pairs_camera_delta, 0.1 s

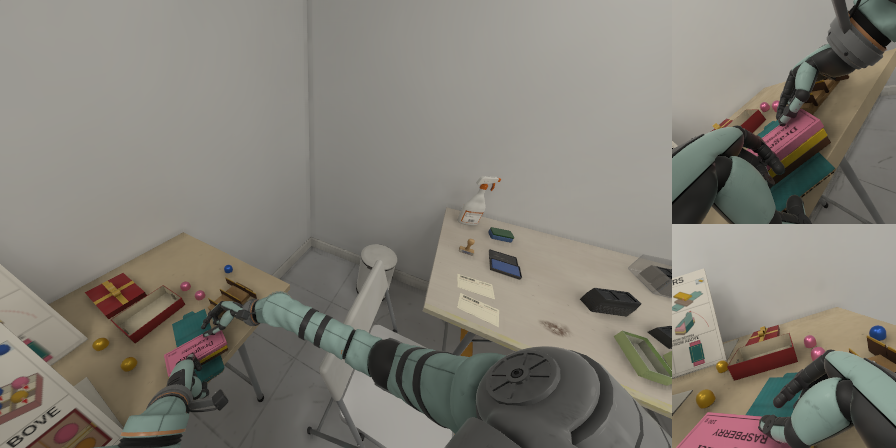R -334 272 580, -73 66 -20, -61 -48 63, 5, tips 15 27 104, 13 53 105, 5 36 63. L -303 348 509, 2 62 79, 59 63 -51, 15, tips 15 -19 91, 14 -58 91, 5 -36 63. Base. Camera 617, 5 -82 -57

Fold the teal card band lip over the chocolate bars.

R: position x=+0 y=+5 z=+4 rotation rx=+0.4 ry=+0.2 rz=-0.4 grip=+5 thumb thumb_x=-19 thumb_y=-5 thumb_z=-2 index index_x=+0 index_y=+0 index_z=+0 middle middle_x=+0 middle_y=+0 middle_z=+0 | L: position x=-2 y=-1 z=+2 rotation rx=+0.1 ry=-0.2 rz=+0.1 grip=-4 thumb thumb_x=+0 thumb_y=-3 thumb_z=-1 index index_x=+0 index_y=+0 index_z=+0 middle middle_x=+0 middle_y=+0 middle_z=+0 | base forward=+0 left=+0 turn_left=+0.0
